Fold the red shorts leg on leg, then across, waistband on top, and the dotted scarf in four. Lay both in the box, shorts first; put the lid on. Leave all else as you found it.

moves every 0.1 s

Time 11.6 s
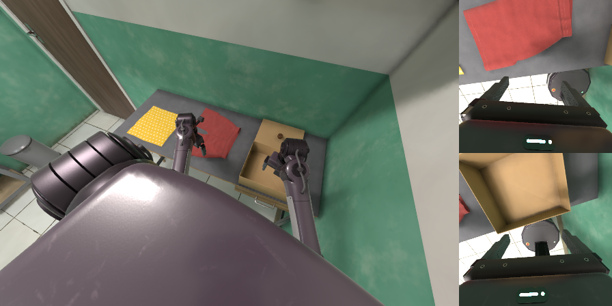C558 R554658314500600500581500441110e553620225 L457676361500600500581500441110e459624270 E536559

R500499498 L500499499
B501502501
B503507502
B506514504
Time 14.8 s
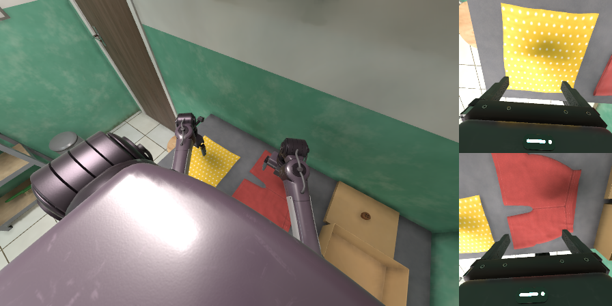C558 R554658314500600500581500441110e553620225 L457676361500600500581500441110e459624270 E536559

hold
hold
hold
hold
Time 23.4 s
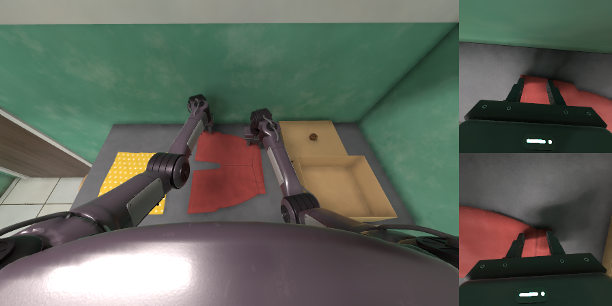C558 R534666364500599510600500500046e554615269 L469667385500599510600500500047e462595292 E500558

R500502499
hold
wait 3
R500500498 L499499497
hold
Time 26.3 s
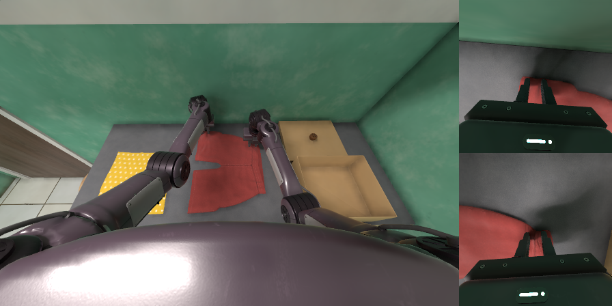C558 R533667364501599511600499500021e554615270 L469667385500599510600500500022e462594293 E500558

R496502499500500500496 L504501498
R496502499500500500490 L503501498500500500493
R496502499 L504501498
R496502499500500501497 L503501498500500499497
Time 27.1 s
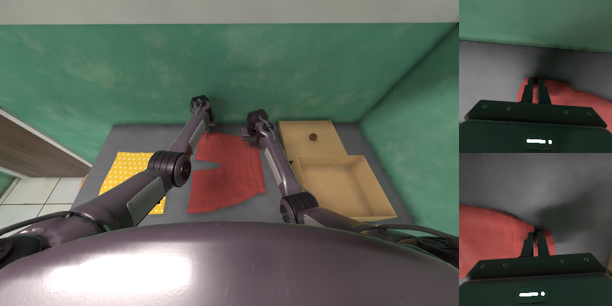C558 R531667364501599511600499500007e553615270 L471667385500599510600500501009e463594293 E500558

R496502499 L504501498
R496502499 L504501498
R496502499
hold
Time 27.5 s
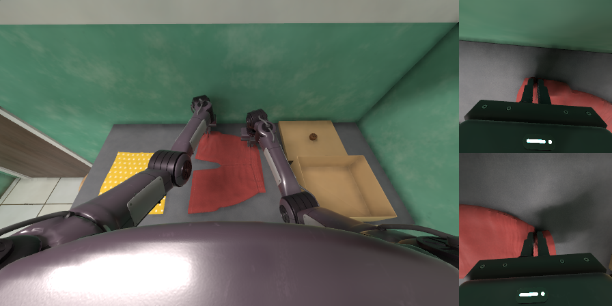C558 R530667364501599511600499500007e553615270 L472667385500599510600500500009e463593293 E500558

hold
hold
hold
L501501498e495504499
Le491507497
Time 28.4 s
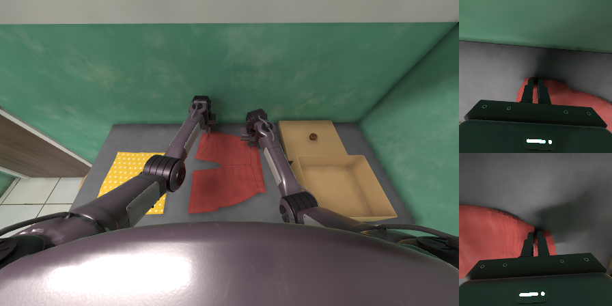C558 R530667364501599511600499500007e553615270 L473667385500599510600500500009e458597291 E500558

R498499497501499500500 L500496494501500499500e492507495
R498496494502499500500 L500490490502500500500
R498493492503500501495 L499486487503500500495
R499490491503500501500 L500483486503500500500
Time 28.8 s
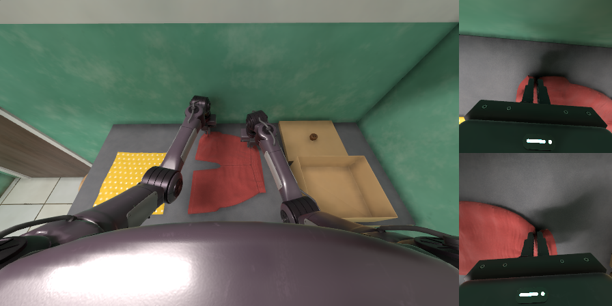C558 R529665361500599514600500500006e554617266 L473663381500599513600500500007e455604285 E500558

R501489492503500500500 L500483486503500500500
R501490492503500500500 L500482486503500500500
R500490492504500500500 L500482485503500500500
R499489491504500500500 L500481484504500500500
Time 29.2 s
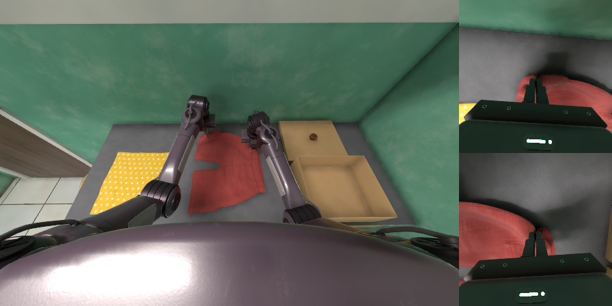C558 R529661358500598519600500500002e555619262 L473655375500598518600500500003e453610277 E500558

R500488489504500500500 L500481483504500500500
R500488489504500500500 L500481482504500500500
R500489489504500500500 L500480481504500500500
R500488489504500500500 L500480481504500500500
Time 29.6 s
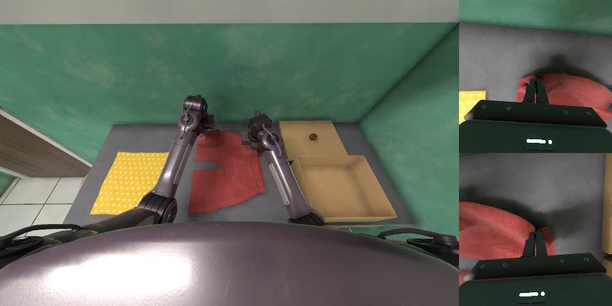C558 R529656354500597525600500500002e558621256 L473646367500597525600500500003e451615269 E500558

R500488489505500500500 L500480481505500500500
R501488488505500500500 L500480480505500500500
R500488488505500500500 L500480479505500500500
R500488488505500500500 L500480478505500500500
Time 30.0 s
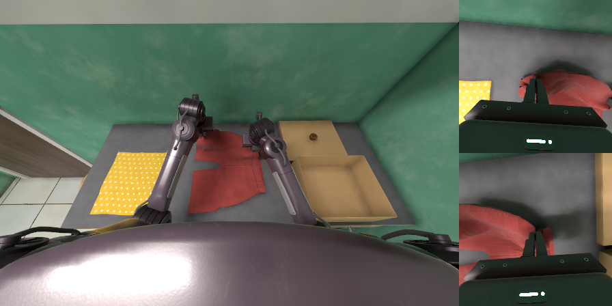C558 R529650349500595533600500500002e562622251 L473638359500595533600500500003e447619262 E500558

R500489487505500500500 L499481478505500500500e495506485
R500489487505500500500 L500482478505500500500e495505485
R500490487505500500500 L500483477505500500500
R500490486505500500500 L500483477505500500500
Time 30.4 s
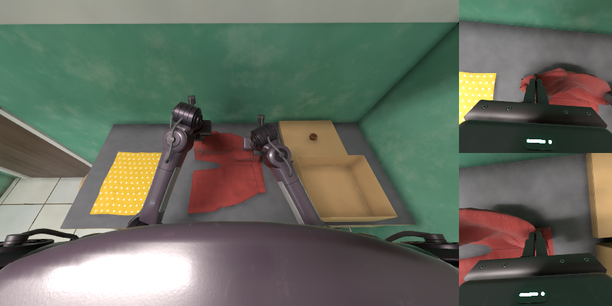C558 R529646343500592540600500500002e567623245 L473630349500592540600500500003e443622254 E500558

R500490486506500500500 L500485477505500500500
R500491486506500500500 L500486476505500500500
R500493486506500500500 L500489476506500500500
R500495487505500500500 L500491478506500500500
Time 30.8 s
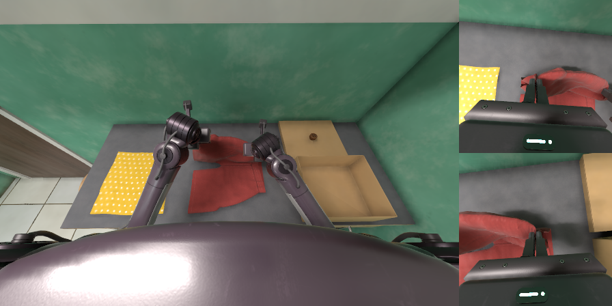C558 R529642338500588547600500500002e577622241 L473625340500588547600500500003e435622246 E500558

R500497492503500500500 L500495486
R500499497
L500500499
hold
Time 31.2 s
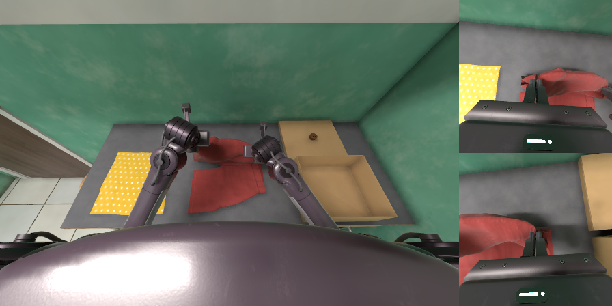C558 R529642337500587549600500500002e581621239 L473623337500587549600500500003e432622244 E500558

hold
hold
hold
hold
hold
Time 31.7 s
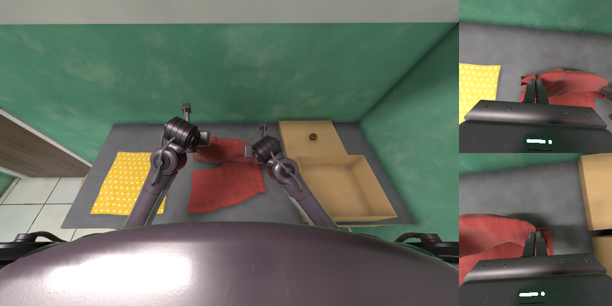C558 R529642337500587549600500500002e581621240 L473623337500587549600500500003e432622244 E500558

R500500494503500500500 L500502490503500500500
R500501488506500500500 L500504479505500500500
R500502485506500500500 L500506474506500500500
R500503485506500500500 L500508475506500500500
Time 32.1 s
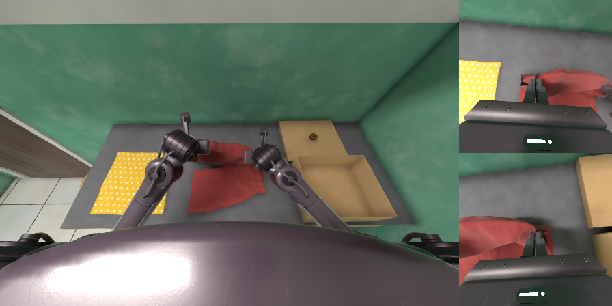C558 R529643333500584555600500500002e592616240 L473625330500584555600500500003e420620238 E500558

R499505487506500500500 L500511477506500500500
R499507488505499500500 L501513478505500500500
R498507487505499500500 L502514478505501500500
R499507486505500500500 L502515477505501499500
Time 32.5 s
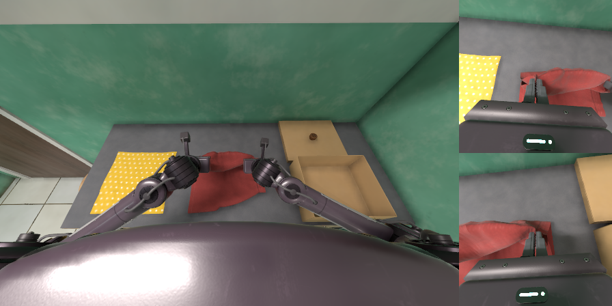C558 R529645327500578562600500500002e608604250 L473631320500579562600500500003e396605242 E500558

R501509487503500500500 L501516477503500499500
R500511486501500500500 L501517478
R500510485 L502518477
R500509486 L501519477
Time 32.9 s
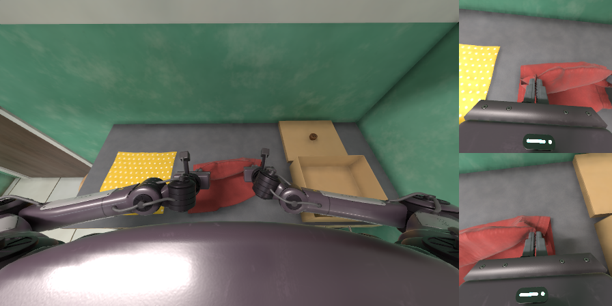C558 R530649322500576565600500500002e614592262 L473638311500577564600500500003e385585260 E500558

R499510486 L501519479
R500510487 L501519479
R500509488 L500519480
R500509488 L499519481
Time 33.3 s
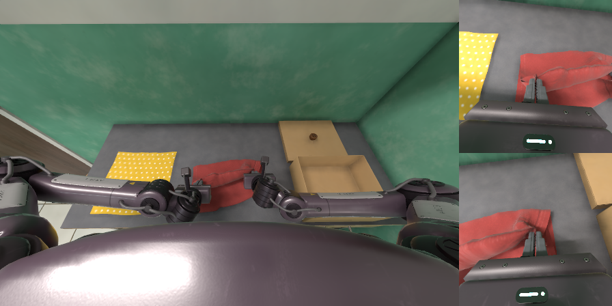C558 R530654317500576564600500500002e614587269 L473646303500577564600499500003e390574278 E500558

R499509488 L499518482e520497525
R499508490 L499516484e518501519
R500504493 L499510489e510501510
R500501496 Le502501502
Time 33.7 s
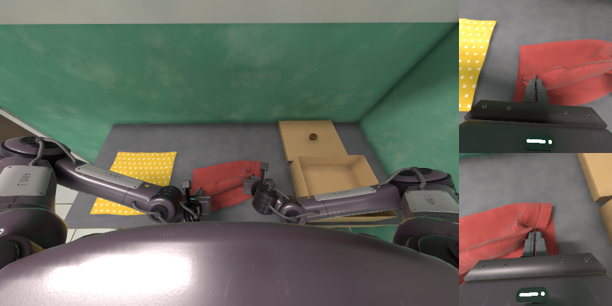C558 R530657314500577564600500500002e611585275 L473653296500577564600500500003e398573287 E500558

hold
hold
hold
hold
L501499500
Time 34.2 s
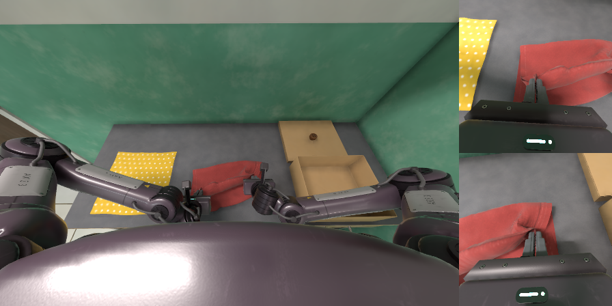C558 R530657314500577564600500500002e611585275 L473653296500577564600499500003e398573287 E500558

L501500501
L501500500
hold
hold
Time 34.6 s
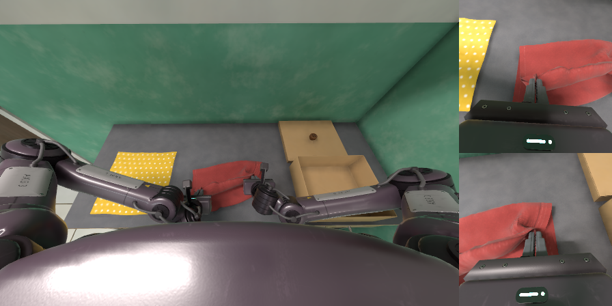C558 R530657314500577564600500500002e611585275 L473653297500577564600500500003e398574287 E500558

hold
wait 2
Re500509491
Re499516486
Re497517486
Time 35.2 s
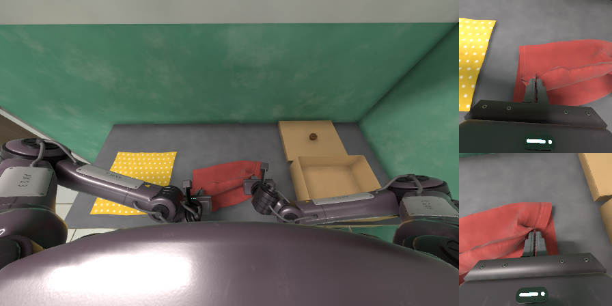C558 R530657313500577564600500500002e611589272 L473653297500577564600500500003e398574287 E500558

Re496517486
Re496517484
Re496517483
Re496517481
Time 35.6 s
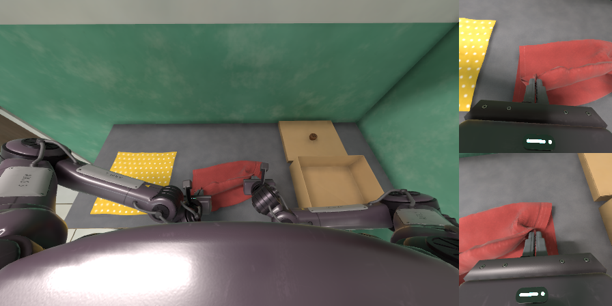C558 R530657314500577564600500500002e609596265 L473653297500577564600500500003e398574287 E500558

Re495518478
Re494518476
Re493517475
Re492517473
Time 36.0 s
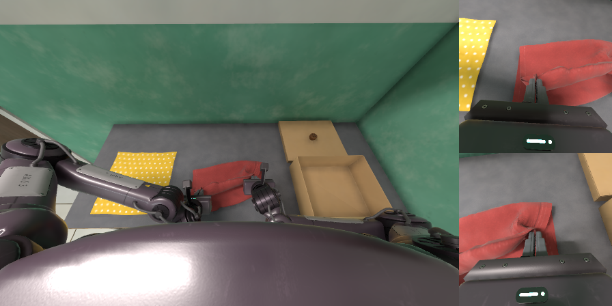C558 R530657314500577564600500500002e607604255 L473653297500577564600499500003e398574287 E500558

Re491516472
Re489515471
Re487515469
R499500499500500500500e485514468
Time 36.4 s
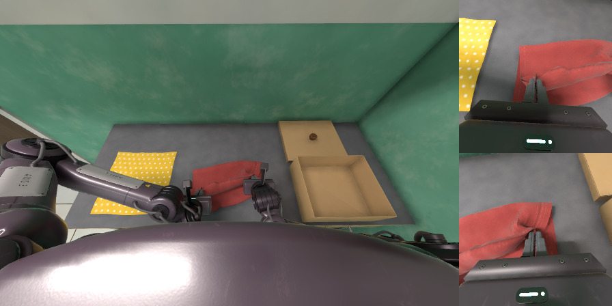C558 R530657314500577564600500500002e602610241 L473653297500577564600500500003e398574287 E500558

R499499499e483513467
Re480512466
Re478510467
R500501496503500500500e486505475 L500502494503500500500
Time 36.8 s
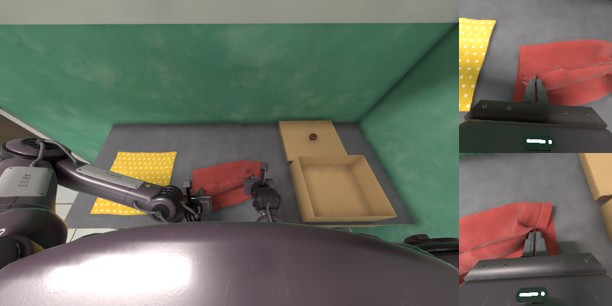C558 R529657314500577564600500500002e593615227 L473653297500577564600499500003e398574287 E500558

R500503493506500500500e498499485 L501506488506500501500
R500503493507500500500 L502507487507500501500
R500503492507500500500 L502507487506500500500e529503518
R499503492506500500500 L501507489506500500500e525506512
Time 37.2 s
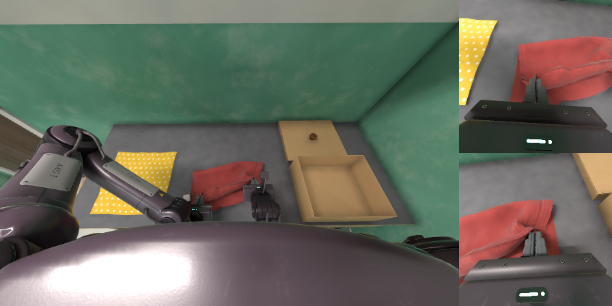C558 R529659311500570571600500500002e593614221 L474656292500571571600500500003e410574296 E500558

R499503492505500500500 L500508489505499500500e520511506
R499503493505500500500 L500508490504499500500e517512503
R499504494505500500500 L501507491504500500500e516511502
R500504494504500500500 L501507492505500500500
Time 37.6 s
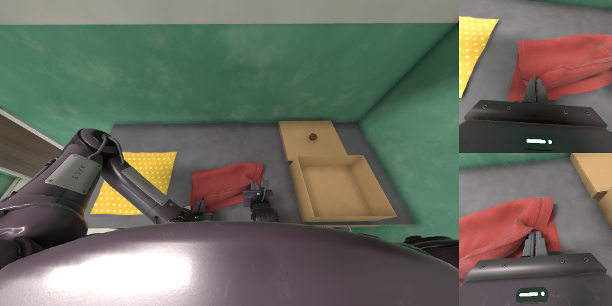C558 R529661308500565576600500500002e595613219 L474660288500565576600500500003e419580298 E500558

R500503494504500500500 L501507493505500500500
R500502496503500500500 L501504495
hold
hold
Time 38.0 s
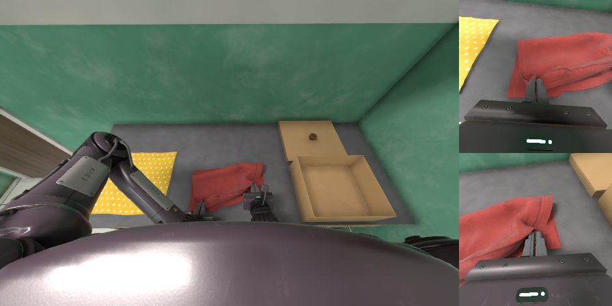C558 R529662307500562579600500500002e595613218 L474662286500562578600500500003e423583298 E500558

hold
hold
R500499501 L500500502
R500499502 L499500506
R500499503 L499499508
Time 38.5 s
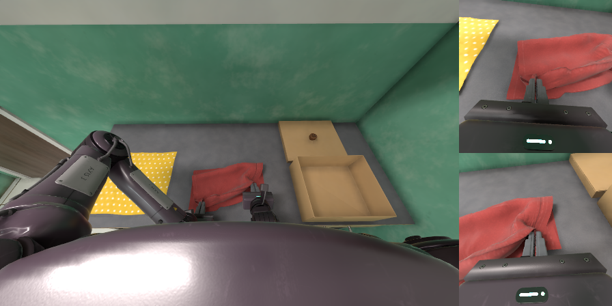C558 R529662308500562579600500500002e595613218 L474662288500562578600500500003e423582299 E500558

R500499503 L499499507
R500500502 L499500507
R500500502 L499500507
R501499503 L499499507
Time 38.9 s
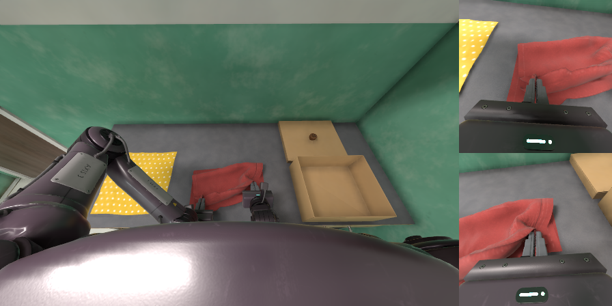C558 R529662309500562579600500500002e595613219 L474662291500562578600500500003e422579300 E500558

R501499502 L499499507
R500500501 L499500504
hold
hold
